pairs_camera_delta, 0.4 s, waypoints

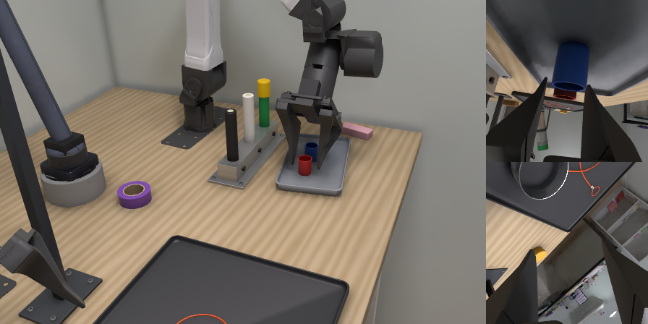R -170 148 421, 72 66 22, 61 -75 26, 75. L 109 -3 853, -24 96 -14, 92 18 -36, 44. Camera 458, -4 -86 -50

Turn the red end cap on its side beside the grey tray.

L: position x=-2 y=+5 z=+1 rotation rx=+0.1 ry=-0.1 rz=+0.2
